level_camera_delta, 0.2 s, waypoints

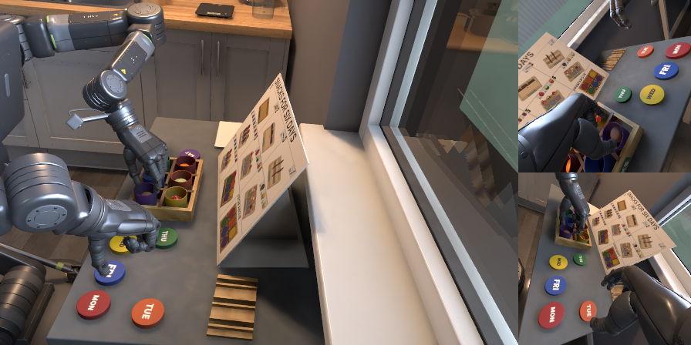R -176 500 467, 0 100 0, 60 0 80, 62, tips 15 8 124, 24 85 126, 6 85 126, -10 40 66, -21 39 59. L -209 567 749, 4 100 -1, -86 4 51, 26, tips 15 -18 124, 15 -75 125, 7 -44 74, -10 -41 65, -21 -39 59. Base. Camera 641, 5 56 82, 100 -8 0

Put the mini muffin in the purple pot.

R500500500t500499500i500500500m500500500r500500500l500500499 L506483513501499500501t500501500i500501500m500500500r500501501l500500500 B500500500
